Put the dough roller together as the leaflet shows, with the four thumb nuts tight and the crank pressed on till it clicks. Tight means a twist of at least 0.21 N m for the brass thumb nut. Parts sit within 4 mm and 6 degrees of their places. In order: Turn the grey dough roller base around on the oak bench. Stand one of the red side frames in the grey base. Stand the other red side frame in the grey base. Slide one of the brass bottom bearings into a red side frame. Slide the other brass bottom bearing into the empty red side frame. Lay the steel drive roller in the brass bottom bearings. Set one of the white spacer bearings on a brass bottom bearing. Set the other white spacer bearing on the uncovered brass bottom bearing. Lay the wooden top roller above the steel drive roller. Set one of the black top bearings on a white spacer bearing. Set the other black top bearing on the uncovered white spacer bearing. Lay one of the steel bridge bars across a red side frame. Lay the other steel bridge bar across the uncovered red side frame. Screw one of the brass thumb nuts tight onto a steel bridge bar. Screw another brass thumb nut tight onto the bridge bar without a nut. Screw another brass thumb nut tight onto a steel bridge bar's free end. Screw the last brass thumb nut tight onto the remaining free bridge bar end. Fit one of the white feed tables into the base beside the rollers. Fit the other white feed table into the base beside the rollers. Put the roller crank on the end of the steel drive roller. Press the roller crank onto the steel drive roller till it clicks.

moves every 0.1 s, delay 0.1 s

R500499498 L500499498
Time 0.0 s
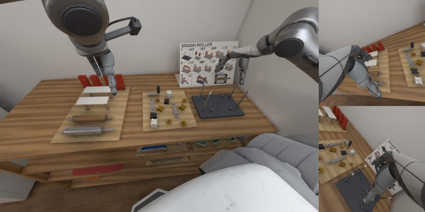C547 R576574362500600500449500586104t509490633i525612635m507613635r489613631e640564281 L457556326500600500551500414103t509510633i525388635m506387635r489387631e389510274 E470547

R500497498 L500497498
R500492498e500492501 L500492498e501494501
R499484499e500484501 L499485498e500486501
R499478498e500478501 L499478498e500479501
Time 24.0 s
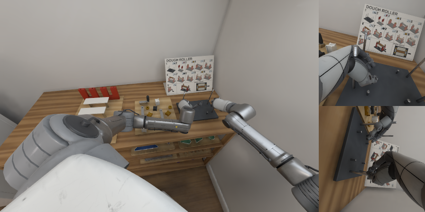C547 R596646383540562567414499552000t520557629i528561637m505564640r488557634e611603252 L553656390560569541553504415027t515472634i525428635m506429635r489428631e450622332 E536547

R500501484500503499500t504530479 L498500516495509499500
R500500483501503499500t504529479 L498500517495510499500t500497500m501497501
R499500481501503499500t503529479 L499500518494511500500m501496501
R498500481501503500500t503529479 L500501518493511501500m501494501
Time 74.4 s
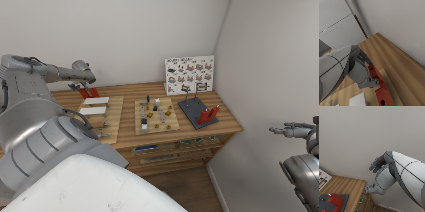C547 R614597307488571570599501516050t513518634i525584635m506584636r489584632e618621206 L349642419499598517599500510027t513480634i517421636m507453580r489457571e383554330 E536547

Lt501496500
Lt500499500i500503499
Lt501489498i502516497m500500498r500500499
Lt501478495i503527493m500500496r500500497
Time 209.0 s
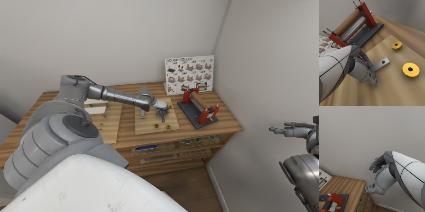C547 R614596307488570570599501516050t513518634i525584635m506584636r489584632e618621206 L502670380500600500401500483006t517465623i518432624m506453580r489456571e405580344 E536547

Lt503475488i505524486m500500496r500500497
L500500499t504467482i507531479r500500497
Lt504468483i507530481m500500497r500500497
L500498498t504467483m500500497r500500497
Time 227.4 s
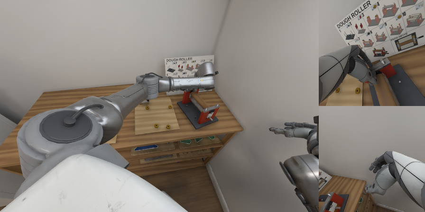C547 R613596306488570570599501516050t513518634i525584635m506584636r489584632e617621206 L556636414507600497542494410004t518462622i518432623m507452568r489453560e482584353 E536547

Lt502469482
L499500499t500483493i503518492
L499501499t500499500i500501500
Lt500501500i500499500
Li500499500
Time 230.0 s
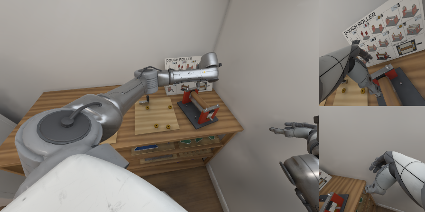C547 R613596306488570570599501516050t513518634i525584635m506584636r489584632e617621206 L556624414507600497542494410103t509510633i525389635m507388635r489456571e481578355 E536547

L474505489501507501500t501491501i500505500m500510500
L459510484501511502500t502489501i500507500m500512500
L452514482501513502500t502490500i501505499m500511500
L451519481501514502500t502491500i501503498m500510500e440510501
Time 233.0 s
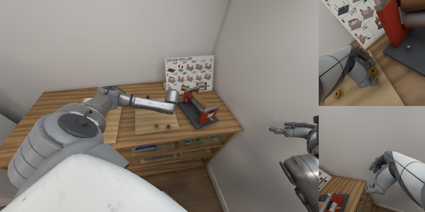C547 R614596307488570570599501516050t513518634i525584635m506584636r489584632e618621206 L518666398500600500505500400041t514478634i526421636m507421635r489456572e434598348 E536547

Lt500499501i500502500m500502500
Lt501496501i500506500m500505500
L500500499t501492500i500509500m500508500
Lt502490500i500506500
Lt501495500i500506500m500505500
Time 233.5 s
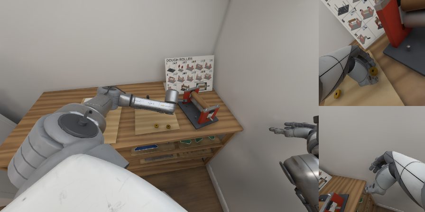C547 R614596307488570570599501516050t513518634i525584635m506584636r489584632e618621206 L518667398500600500505500400026t515471634i526429636m507428635r489456572e434598348 E536547

Lt501496500m500505500
Lt500497499i500503499m500502499r500500499
Lt501490497i499504498m500503498r500500497
Lt501485495i499506498m500505497
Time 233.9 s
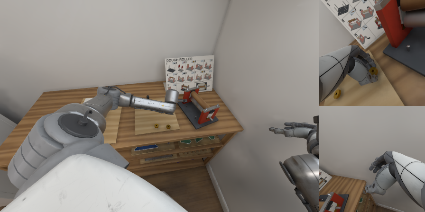C547 R614596307488570570599501516050t513518634i525584635m506584636r489584632e618621206 L518667398500600500505500400023t515470634i526431636m507430635r489456571e434598348 E536547

Lt501487496r500500497
Lt501487496i499507498m500507497r500500497
Lt500490497m500507498r500500497
L499497499t500492499i499505499m500505499r500500497
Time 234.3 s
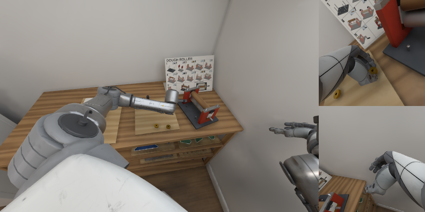C547 R614596307488570570599501516050t513518634i525584635m506584636r489584632e618621206 L518667398500600500505500400021t516468634i526431635m507429635r489456567e434598348 E536547

L499491499t500492498r500499497
L500483499t500491498r500499497e501490505
L503469500t501490498r500499497e502484509
L507457502t501491498e503480511
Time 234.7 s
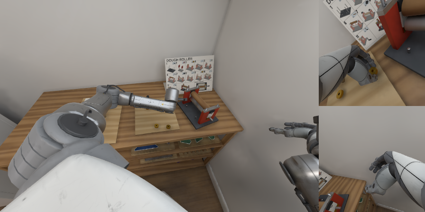C547 R614596307488570570599501516050t513518634i525584635m506584636r489584632e618621206 L518663398501600500505500400022t515469634i526431635m507430635r489455563e434596349 E536547

L511449503500502500500t501490497r500499498e507478512
L515444505t501488497i499506499m500506498e510475513
L520445507500504501500t501487496i499506498r500499499e517476513
L526449509500505501500t501487496i499507498m499507497e524477513
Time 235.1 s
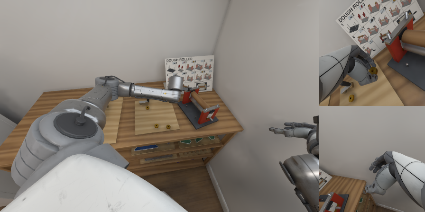C547 R614596307488571570599501516050t513518634i525584635m506584636r489584632e618620206 L523642401501600500503500400022t515468634i526431636m507430635r489454560e435587353 E536547

L534455512500506500500t501487496
L539463514500507500500t501487496
L542472515500507500500t501487497
L540482514500507500500t501487497
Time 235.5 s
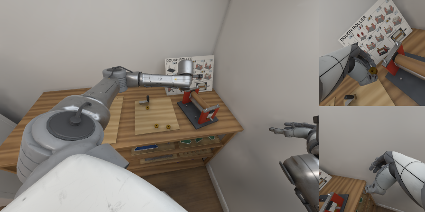C547 R614596307488571570599501516050t513518634i525584635m506584636r489584632e617621206 L537625406500600500494500400021t516468634i526431635m506430635r489454560e446579358 E536547

L528496509t501487497
L513506504501502499500t501487496
L503507501501501499500t501487496
Lt500491498i499504499m500504499
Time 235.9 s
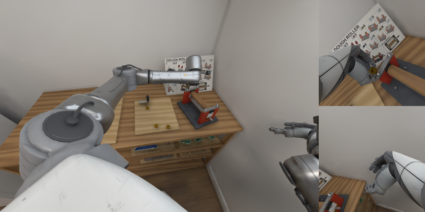C547 R613596306488570570599501516050t513518634i525584635m506584636r489584632e617621206 L547625410500600500489500401021t515468634i526431635m506430635r489454560e457578359 E536547

Lt500491498
Lt500491498
Lt500491498
L500501498501500498500t500491498
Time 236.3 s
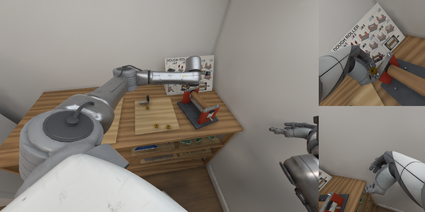C547 R614596306488570570599501516050t513518634i525584635m506584636r489584632e617621206 L547625410500600500488500401022t515469634i525431636m506430635r489454560e457578359 E536547

L499502497502500496500t500491498
L498503498t500491498
L498504499t500491498
L500505499500500499500t500491498
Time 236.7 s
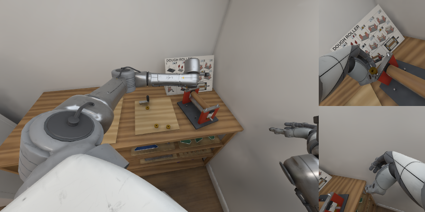C547 R614596306488570570599501516050t513518634i525584635m506584636r489584632e617621206 L547626410504600502488502401022t515469634i525431636m506430635r489454560e455579358 E536547

L500505499t500491497e502501500
L500505499t500491497e503500500
L499504499t500491498
L499505498t499491498
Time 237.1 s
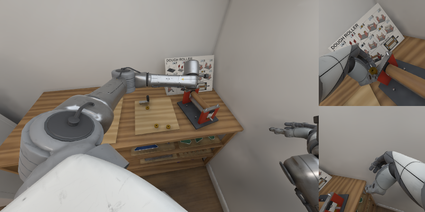C547 R614596306488570570599501516050t513518634i525584635m506584636r489584632e617621206 L547629410504600502488502401022t515469634i525431636m506430635r489454560e455580358 E536547

L500504498t499491498
L500502499t499491498m500505498
Lt499491498i500505498m500506498
Lt499490497i499506498
Lt499489497
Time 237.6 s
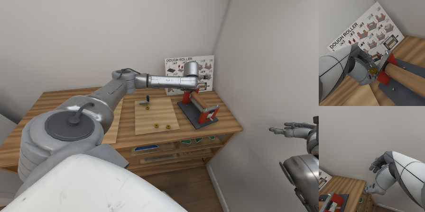C547 R614596307488570570599501516050t513518634i525584635m506584636r489584632e617621206 L547630410504600502488502401021t515468634i525431635m506430635r489454560e455581358 E536547

Lt499492498i499504499m500505498
L499501498t500497500i500501500m500502500
Lt500501500i501500500m500499500
Li500499500
L498500499500500501500t500501500m500499500
L488500501499500503500t500501500i500499500
L478501501499500504500t499504500i500497500m500497500
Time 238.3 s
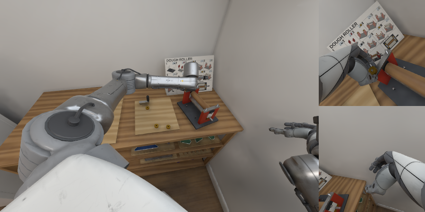C547 R614596307488570570599501516050t513518634i525584635m506584636r489584632e617621206 L547631410503600502488502401025t515470634i526429636m506428636r489454560e455581358 E536547

L479501494499500503500t499507500i500493499m500494500r500501503
L492500486t499507500i499492499m500494500r500502506
L521499486i500495500r500503507
L543499492i500499500r500501506
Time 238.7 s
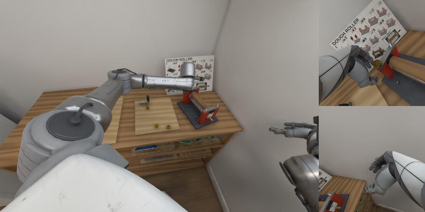C547 R614596306488570570599501516050t513518634i525584635m506584636r489584632e618621206 L541631407500600501488501401040t514477634i525418635m506422636r489456565e451581358 E536547

L540499507r500500505e544498499
L518497520i500505500m501503499e525493501
L483497519i500507499r500500502e491494503
L458497510i500502500e465497503
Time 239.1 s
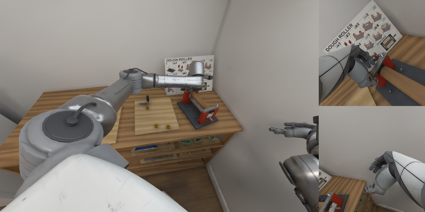C547 R613597306488570570599501516050t513518634i525584635m506584636r489584632e616621206 L549631413499600500488500401041t514478634i526421635m507421635r489456571e460580358 E536547

L460499491
L482499477
L519499476
L544499488
